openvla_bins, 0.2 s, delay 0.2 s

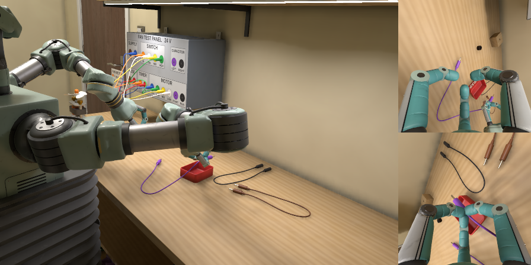R 20 90 1155, 41 55 73, -59 77 -25, 1, tips 0 -7 130, 8 3 133, -9 4 133. L -213 -9 1248, 44 62 66, 47 -78 42, 24, tips 0 20 133, 17 -10 133, -18 -10 133. Base. Camera 533, 5 -95 -31

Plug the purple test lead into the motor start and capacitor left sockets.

129 129 128 128 128 128 0 128 128 128 128 128 128 128 128 128 135 148 137 129 125 131 43 128 128 128 128 128 128 128 128 128 128 128 128
